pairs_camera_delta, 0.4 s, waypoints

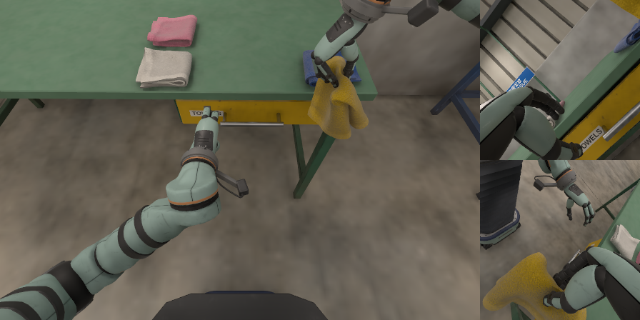R 182 -151 441, 42 47 78, -91 22 36, 7, tips 12 22 105, 18 41 105, 4 42 106. L -59 -64 523, 0 -15 99, 0 99 15, 48, tips 12 -9 104, 18 -70 105, 4 -70 105. Base. Head 0 45. Camera 1254, 0 -52 -86

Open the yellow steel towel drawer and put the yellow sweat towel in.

R: position x=+0 y=+0 z=+0 rotation rx=+0.0 ry=+0.1 rz=-0.1 grip=-7 thumb thumb_x=+5 thumb_y=+36 thumb_z=-16 index index_x=-3 index_y=-19 index_z=-11 middle middle_x=+1 middle_y=-12 middle_z=-7 | L: position x=+17 y=-2 z=+7 rotation rx=+0.4 ry=+0.0 rz=+0.0 grip=-7 thumb thumb_x=+1 thumb_y=-8 thumb_z=+0 index index_x=+0 index_y=+5 index_z=+0 middle middle_x=+0 middle_y=+3 middle_z=-1 | head pan=+0.0 tilt=+0.2
